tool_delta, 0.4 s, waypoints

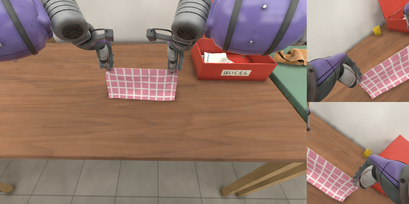R 65 300 423, 0 100 0, 3 0 100, 0, tips 15 38 125, 22 52 126, 4 51 126, -12 47 122. L -158 301 429, 1 100 1, -4 1 -100, 0, tips 15 -42 122, 21 -56 125, 4 -54 124, -13 -52 121. Base. Head 0 49. Camera 427, 0 75 66, 100 0 0

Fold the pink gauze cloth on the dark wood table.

R500502471500500498501t502517494i499489496m500496498r500500500 L500500472499500498501t501493497i499505499m500501500r500500500
